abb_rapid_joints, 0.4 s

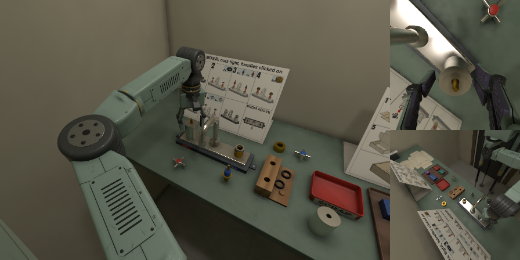R joints -76 102 84 79 80 98 131, 700 344 89, 0 0 -100, -71 71 0, 69. Torso joints 583. Base. Head 31 40. Camera 229 44 523, 66 40 -64, 52 -86 0
MoveAbsJ [-76.2,101.5,83.8,78.7,79.6,98.3,131.2], vmax, fine, tool0;
g_MoveTo 68.9;
Set_torso [583.5];
Set_base [0.0,0.0,0.0];
Set_head [31.2,39.6];

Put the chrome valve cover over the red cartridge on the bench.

MoveAbsJ [-76.2,101.6,83.8,78.6,79.6,98.3,131.3], vmax, fine, tool0;
g_MoveTo 35.8;
Set_base [0.1,0.1,0.0];
